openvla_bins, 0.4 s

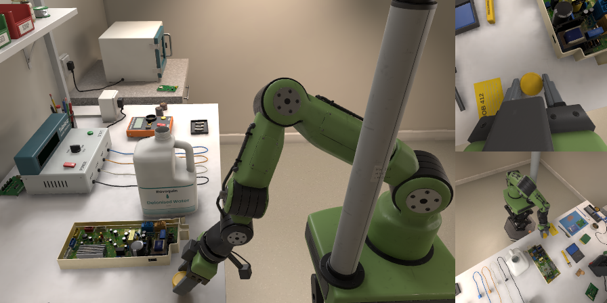R -103 295 798, -54 68 50, 9 -54 84, 46. Camera 727, 0 -84 -54

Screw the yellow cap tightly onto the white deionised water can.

124 50 100 128 124 126 99
